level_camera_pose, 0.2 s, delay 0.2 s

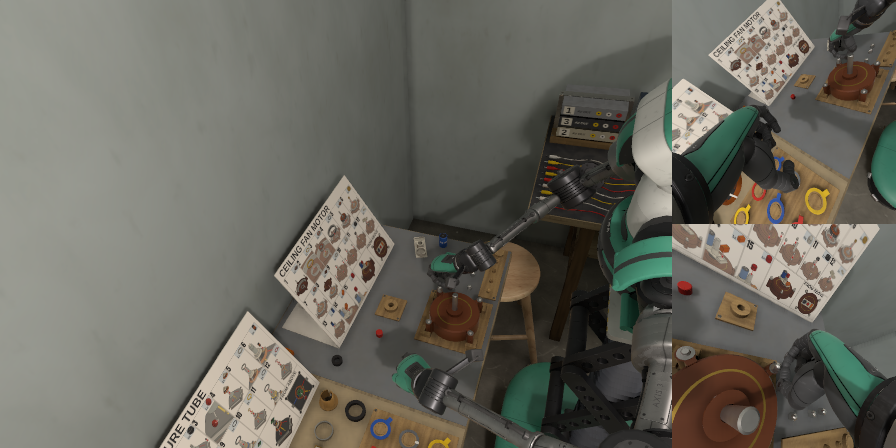R 149 1178 906, 0 100 1, -72 0 70, 0, tips 17 41 104, 20 52 105, 7 45 63, -10 43 56, -22 42 51. L 55 1047 540, 16 98 8, 52 -1 -85, 31, tips 16 -15 107, 16 -78 108, 6 -44 75, -10 -40 66, -22 -39 59. Base. Camera 1235, -9 70 71, 99 13 0
R537794476500600501428500570000t500500500i500500500m500500500r500500500l500500500 L514762385516598508552499415031t500500500i500500500m500500500r500500500l500500500 B500500500

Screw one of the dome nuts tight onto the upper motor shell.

R536794474501600500427500569000t502507496i501494496m500498503r500500503l500500503 L514762385516598509552499415031t500500501i500500501m499500500
